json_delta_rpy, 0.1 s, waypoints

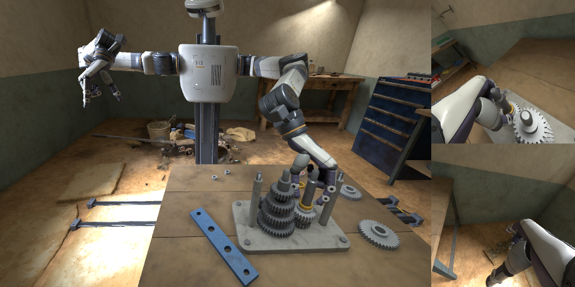R 461 -357 224, 20 28 -94, 82 -57 0, 72, tips 15 -12 123, 15 106 124, 7 44 75, -10 40 66, -22 39 60. L 799 213 102, 27 -12 -96, -50 -87 -3, 19, tips 15 -22 125, 15 -70 126, 7 -43 73, -10 -40 66, -22 -39 59. Base. Camera 1124 -23 386, -90 6 -43, 5 100 3

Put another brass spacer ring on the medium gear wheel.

{"right": {"position": {"x": -0.3, "y": -0.3, "z": -0.1}, "rotation": {"roll": 0.1, "pitch": -0.3, "yaw": 0.0}, "thumb": {"thumb_x": -0.2, "thumb_y": 0.3, "thumb_z": 0.1}, "index": {"index_x": -0.1, "index_y": 0.3, "index_z": -0.1}, "middle": {"middle_x": -0.2, "middle_y": 0.0, "middle_z": 0.2}, "ring": {"ring_x": 0.0, "ring_y": 0.0, "ring_z": 0.5}, "little": {"little_x": 0.2, "little_y": 0.0, "little_z": -0.1}}, "left": {"position": {"x": 0.1, "y": 0.0, "z": 17.2}, "rotation": {"roll": -0.2, "pitch": 0.5, "yaw": -0.3}, "grip": 0.21, "thumb": {"thumb_x": 0.0, "thumb_y": 0.1, "thumb_z": 0.0}, "middle": {"middle_x": 0.0, "middle_y": -0.1, "middle_z": 0.8}, "ring": {"ring_x": 0.0, "ring_y": 0.0, "ring_z": -0.1}, "little": {"little_x": 0.4, "little_y": -0.1, "little_z": -0.8}}, "base": {"forward": 0.0, "left": -0.1, "turn_left": 0.0}}
